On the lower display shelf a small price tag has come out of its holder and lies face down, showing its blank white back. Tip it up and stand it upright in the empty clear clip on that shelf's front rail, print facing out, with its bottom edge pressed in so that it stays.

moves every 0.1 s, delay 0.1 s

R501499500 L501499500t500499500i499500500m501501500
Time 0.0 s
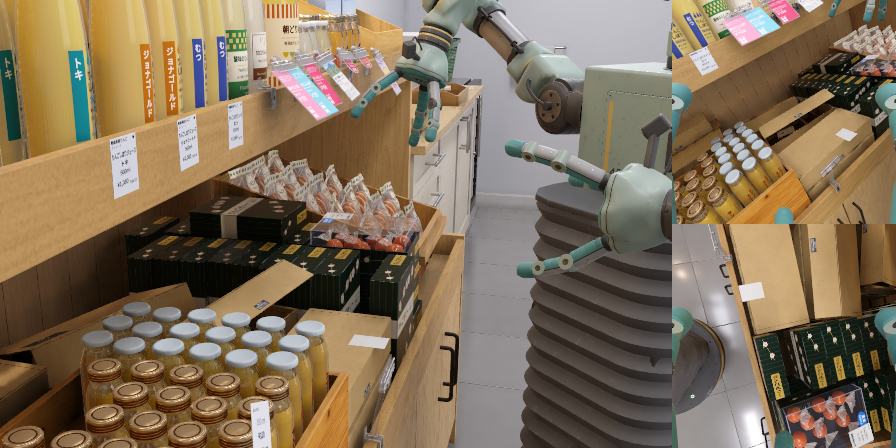C516 R530552586464590476446501584142t500418647i571541647m429541647e570495668 L561554464431509572571487569142t500582647i571459647m429459647e648599435

L498505505500499499500t500491500i492505500m508505500
L494515512500496496500t500488500i490506500m510506500
L488525520500494494500t500489500i490506500m510505500
R501499501 L484533524500492492500t500492500i491505500m510505500
L481539527501490491500t500494500i490506500m510505500
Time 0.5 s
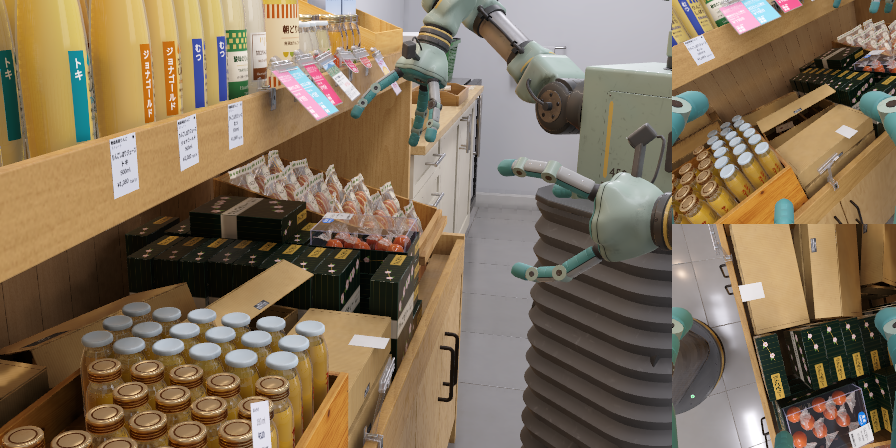C516 R530552586464590476446501584142t500418647i571541647m429541647e570495668 L557560469429513569567483572119t500568647i559466647m442466647e648602438

L478545529502488491500t500495500i490506500m509506500e500527525
L476549532503484492500t500495500i490505500m509506500e499534534
L475551535504481494500t500493500i490506500m510506500e500541544
L476549534506478497500t500492500i490506500m510506500e503545553
L479544531507477500500t500491500i490506500m510506500e506547563
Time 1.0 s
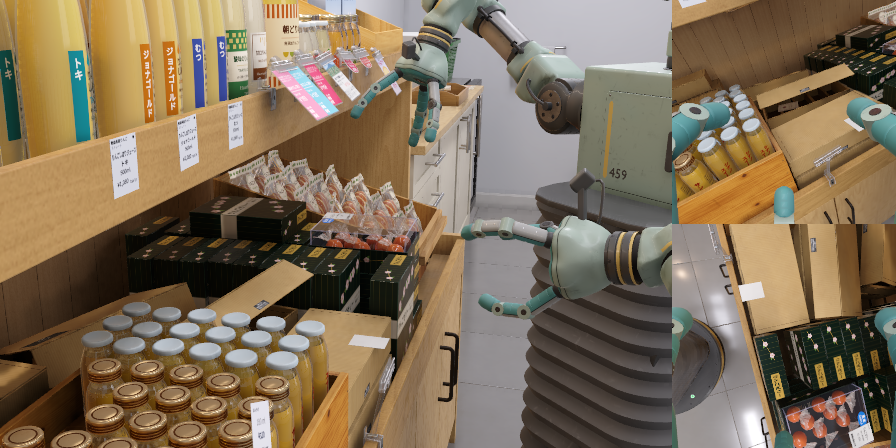C516 R530552586464590476446501584142t500418647i571541647m429541647e570495668 L547579480417518554549474583089t500558647i543475647m456475647e648615450

L484538526507476504500t500492500i490506500m510506500
L489533522506476508500t500492500i490506500m511506500
L494530518505477512500t500492500i489506500m511506500
L498529516503479515500t500489500i495503500m505503500
L502529516502482516500t500488500i495503500m505503500
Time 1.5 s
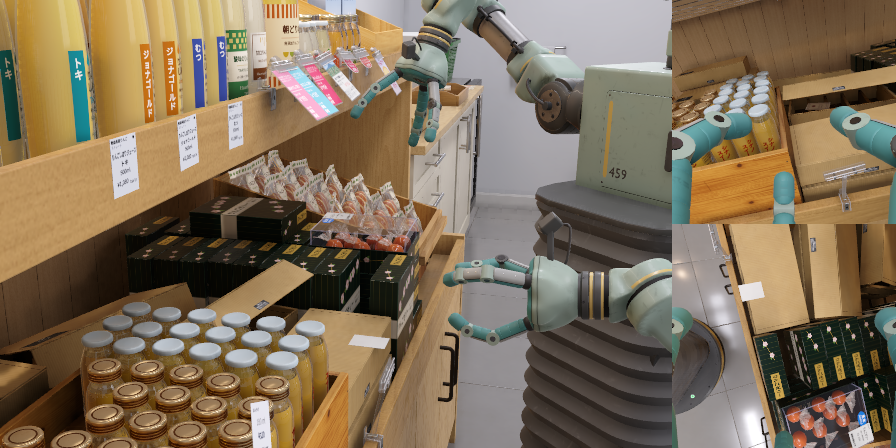C516 R530552586464590476446501584142t500418647i571541647m429541647e570495668 L542593489403503525523471593057t500542647i529483647m471483647e654631480

L505530517500486517500t500487500
L507530519498490516500t500496499i494503498m506503498
L508530519498493515500t500487496i482511493m518510493
L508529520498496513500t500495499i495503499m505503499
L508529519499498512500t500488497i489506496m511506496
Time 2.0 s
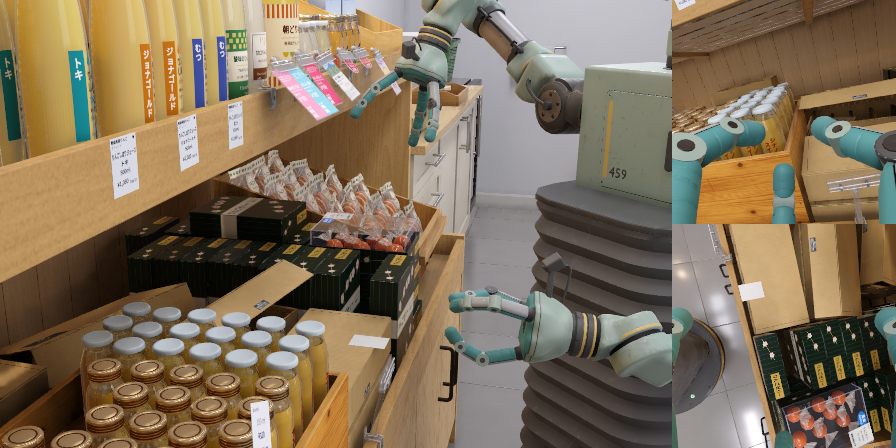C516 R530552586464590476446501584142t500418647i571541647m429541647e569495668 L543603495402485515518476595028t500528645i517491643m483490643e667635495

L507529520499501510500t500503502i510494503m490495503
L507530519500502508500t500504502
L506533519501505505500
L504534522503508504500
L501533527504513501500
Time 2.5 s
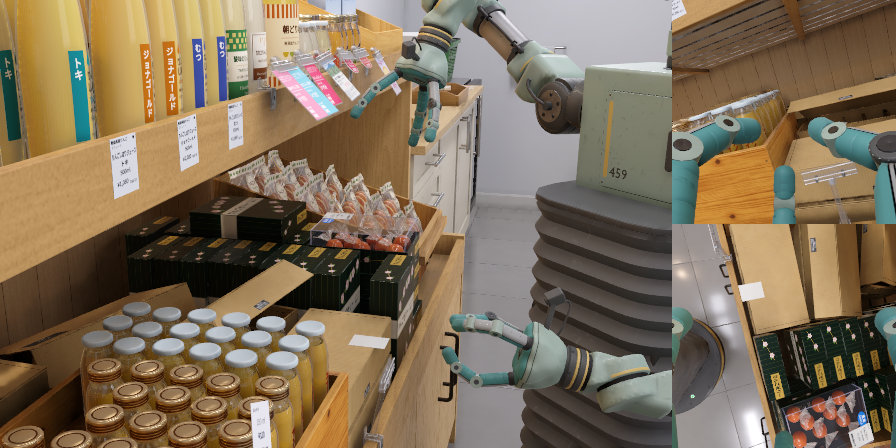C516 R530552586464590476446501584142t500418647i571541647m429541647e569495668 L545616505405474519525477594044t500530647i526485646m474486646e668629472

L497531532506517499500
L494528534506521495500
L492524533507522492500
L492519531506522489500
L493515529505521487500
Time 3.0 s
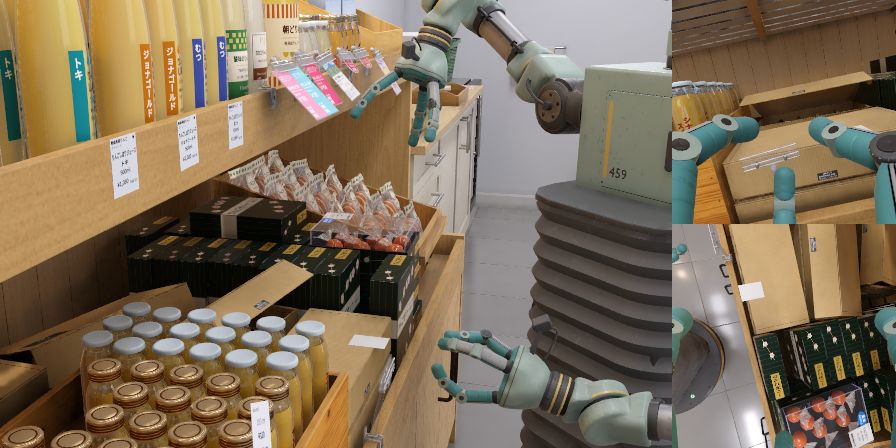C516 R530552586464590476446501584142t500418647i571541647m429541647e569495668 L542627518412479542547466582044t500530647i526485646m474485646e654622459

L494513525503519486500
R502498500 L496511522502517486500
L498510519501515487500
L499509516500513487500
L500508514500512488500
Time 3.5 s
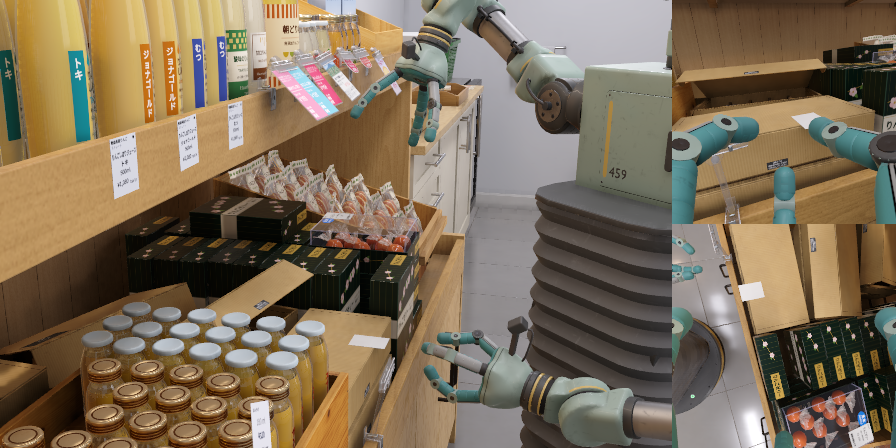C516 R530552586464590476446501584142t500418647i571541647m429541647e570495668 L541632527420492559556455570044t500530647i526485646m474485646e642614452

L500507512499510489500
L501506509499508491500
hold
hold
L501499501500501499500
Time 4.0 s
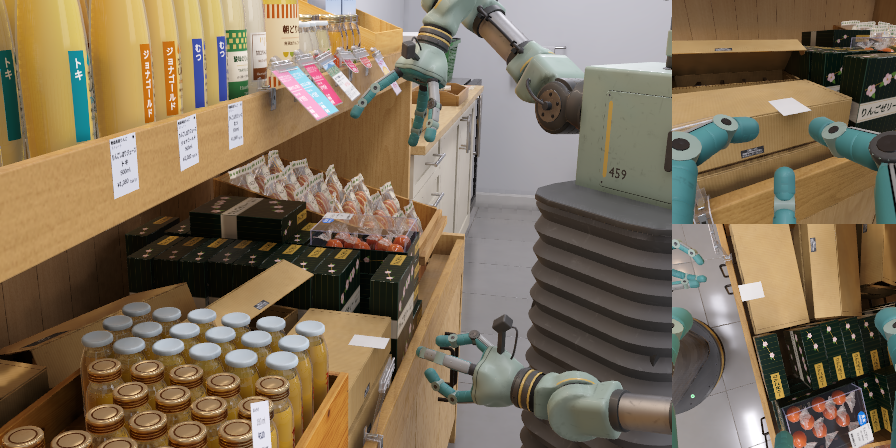C516 R530552586464590476446501584142t500418647i571541647m429541647e570495668 L541634530425500566557450566044t500530647i526485646m474485646e636610449

hold
L501498500
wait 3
L502497500
hold
L502497500
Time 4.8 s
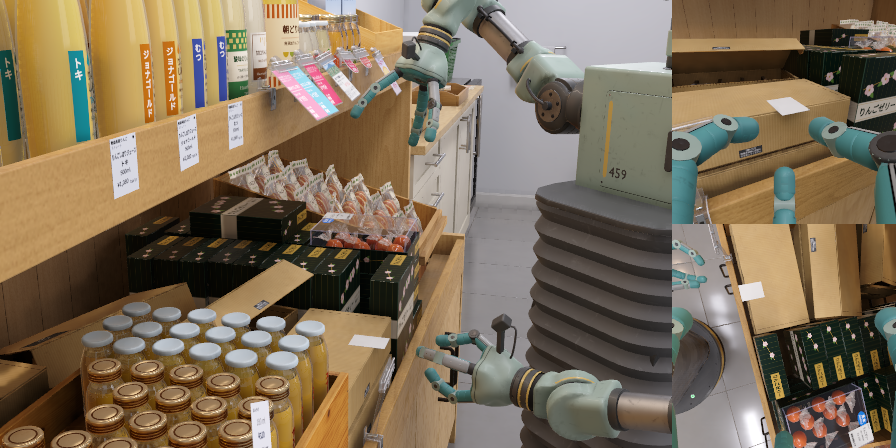C516 R530552586464590476446501584142t500418647i571541647m429541647e570495668 L541634530425500566557450565044t500530647i526485646m474485646e636609448

hold
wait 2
L489502518t500495500i497502501m504502501
L476506534501501500500
L466508547t500495500i496502500m504502500
L464507546t500498500
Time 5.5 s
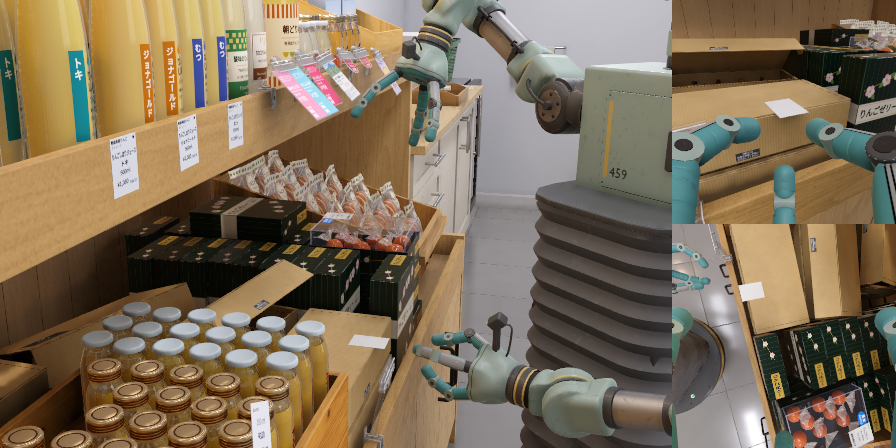C516 R531552586464590476446501584142t500418647i571541647m429541647e570495668 L537635535425500566557450565037t500526647i524486647m477487647e630612455

L468504539t500493498i491505497m509505497
L474502530t500498500i497502500m503501500
L481500521t500494498i493504497m507504497
L486499515t500502501i501499501m498499501
L492498509
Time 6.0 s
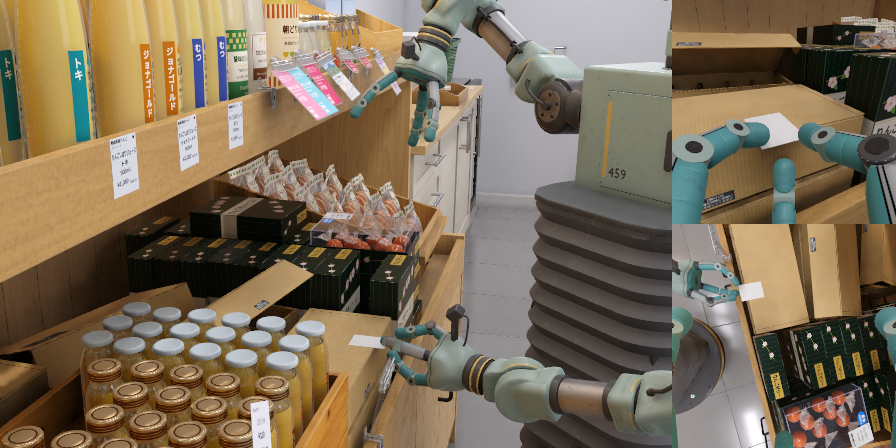C516 R530552586464590476446501584142t500418647i571541647m429541647e570495668 L525637549425500567558450564023t500520646i517490645m484491645e619614466

L496498505
hold
hold
hold
L499500500t500496500i497502500m503502500
L497501500t500495500i496503500m504502500
